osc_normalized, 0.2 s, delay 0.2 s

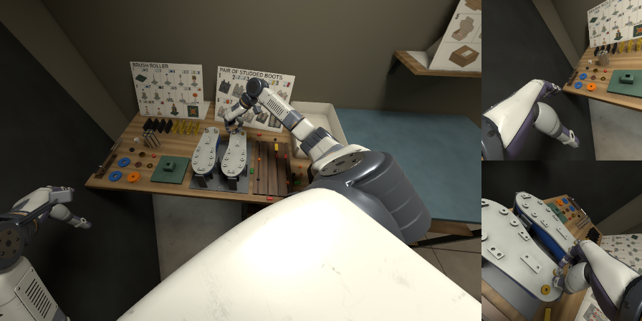R 563 -380 133, -1 -1 -100, 53 85 -1, 11, tips 15 28 124, 15 66 126, 6 43 74, -10 40 66, -22 39 59. L 496 197 253, 18 -9 -98, -98 -8 -18, 96, tips 15 12 123, 21 -106 124, 4 -106 125, -13 -107 122, -28 -104 102. Base. Head -40 54. Camera 106 -46 673, 45 -37 -81, -64 -77 0

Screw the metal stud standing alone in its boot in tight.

[0.001, -0.003, 0.001, 0.005, 0.010, 0.328, 0.77, 0.000, 0.000, 0.000, 0.000, 0.000, 0.000, 0.000, 0.000, 0.000, 0.000, 0.000, 0.000, 0.000, 0.000, 0.000, 0.000, 0.000, 0.000, 0.000, 0.000, 0.000, -1.00, 0.000, 0.000, 0.000, 0.000, 0.000, 0.000, 0.000, 0.000, 0.000, 0.000, 0.000, 0.000, 0.000, 0.000, 0.000, 0.000, 0.000, 0.000, 0.000, 0.000]
